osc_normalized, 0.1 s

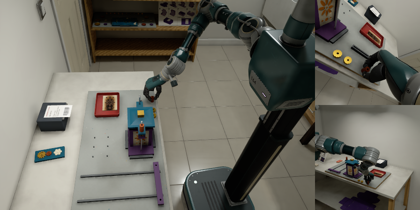R 404 -332 45, -1 0 -100, 99 -11 -1, 12, tips 15 33 125, 24 59 126, 6 60 125, -10 40 66, -22 39 59. Base. Camera 609 552 916, -18 -68 -71, -98 20 6

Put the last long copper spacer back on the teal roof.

[0.000, 0.000, 0.000, 0.000, 0.000, 0.000, 1.00, 0.006, 0.027, -0.011, -0.006, -0.011, -0.006, -0.001, -0.005, -0.006, 0.000, 0.000, 0.000, 0.000, 0.000, 0.000, 0.000, 0.000, 0.000]
